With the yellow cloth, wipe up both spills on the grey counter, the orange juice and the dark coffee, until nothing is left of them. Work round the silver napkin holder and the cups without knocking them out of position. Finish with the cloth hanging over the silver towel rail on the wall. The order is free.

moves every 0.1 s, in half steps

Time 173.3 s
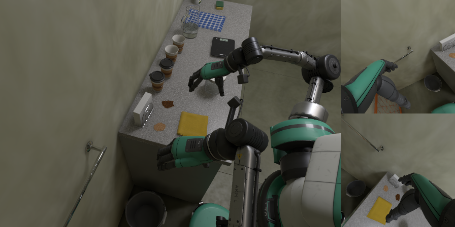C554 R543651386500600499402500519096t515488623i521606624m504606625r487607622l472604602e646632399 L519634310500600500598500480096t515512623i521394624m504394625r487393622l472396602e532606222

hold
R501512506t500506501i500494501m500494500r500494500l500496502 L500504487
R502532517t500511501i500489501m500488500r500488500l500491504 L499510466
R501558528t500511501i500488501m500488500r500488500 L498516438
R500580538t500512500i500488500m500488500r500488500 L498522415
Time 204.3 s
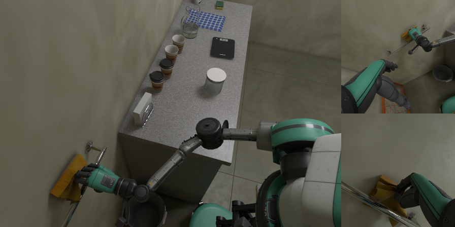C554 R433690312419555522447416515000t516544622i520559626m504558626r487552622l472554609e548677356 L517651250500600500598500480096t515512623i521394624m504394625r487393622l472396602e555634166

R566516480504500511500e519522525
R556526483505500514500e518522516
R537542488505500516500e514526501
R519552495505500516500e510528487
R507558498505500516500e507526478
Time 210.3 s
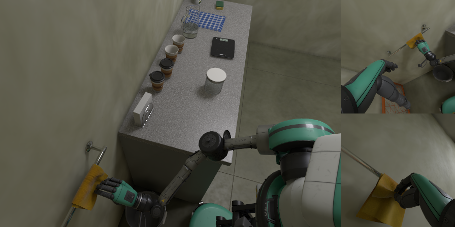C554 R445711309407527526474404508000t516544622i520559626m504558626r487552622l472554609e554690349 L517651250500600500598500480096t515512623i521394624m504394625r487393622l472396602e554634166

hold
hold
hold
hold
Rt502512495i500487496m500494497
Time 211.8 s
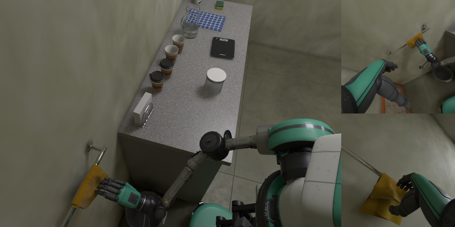C554 R449713308407527526474404508060t515509624i521584625m504584625r487585622l472587609e555691350 L517651250500600500598500480096t515512623i521394624m504394625r487393622l472396602e554634166

R538498497498500493500
R555492497497500490500e516500545
R569492496497500488500e519500550
R575490495495500486500
R573492494495502486500
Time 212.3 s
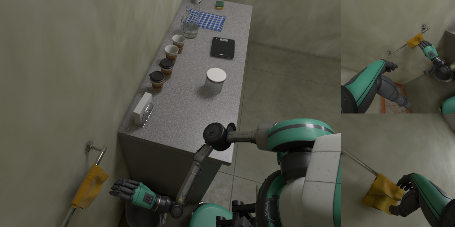C554 R465712307411537525464407510060t515509624i521584625m504584625r487585622l472587609e559692361 L518651250500600500598500480096t515512623i521394624m504394625r487393622l472396602e555634166

R559492496497502490500
R542494498498500493500
R521498499
hold
hold
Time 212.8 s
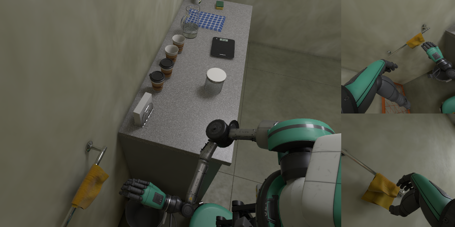C554 R472711307412541525461409512060t515509624i521584625m504584625r487585622l472587609e563693366 L518651250500600500598500480096t515512623i521394624m504394625r487393622l472396602e554634166

hold
R501498498
hold
hold
hold
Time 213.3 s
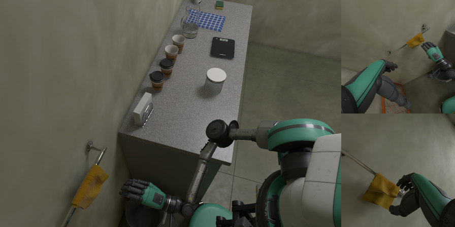C554 R472711306412541525461409512060t515509624i521584625m504584625r487585622l472587609e563693366 L518651250500600500598500480096t515512623i521394624m504394625r487393622l472396602e554634166

hold
hold
hold
hold
hold
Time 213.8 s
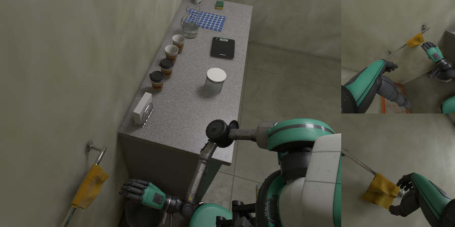C554 R472711306412541525461409512060t515509624i521584625m504584625r487585622l472587609e563693366 L518651250500600500598500480096t515512623i521394624m504394625r487393622l472396602e554634166

hold
hold
hold
hold
hold
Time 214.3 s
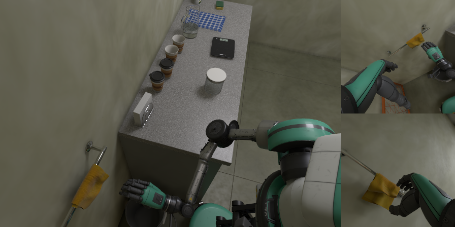C554 R472711306412541525461409512060t515509624i521584625m504584625r487585622l472587609e563693366 L517651250500600500598500480096t515512623i521394624m504394625r487393622l472396602e554634166

hold
hold
hold
hold
hold
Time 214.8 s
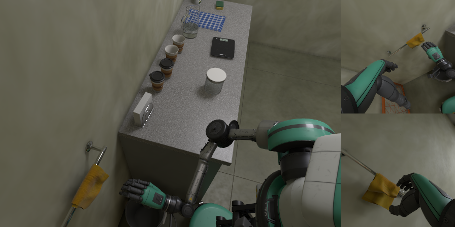C554 R472711306412541525461409512060t515509624i521584625m504584625r487585622l472587609e563693366 L517651250500600500598500480096t515512623i521394624m504394625r487393622l472396602e554634166

done
